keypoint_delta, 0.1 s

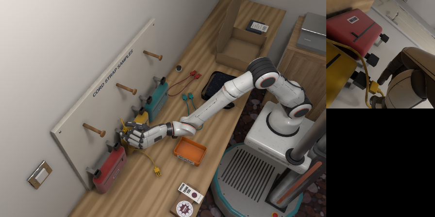R -180 1121 699, -89 -1 46, -46 1 -89, 16, tips 21 40 177, 22 93 178, 9 62 105, -14 57 93, -30 56 84. Camera 1368, 0 81 59, 100 0 0

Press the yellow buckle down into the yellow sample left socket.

R500501500503500503499500495t500499500i499500500m500500500r500500500l500500500
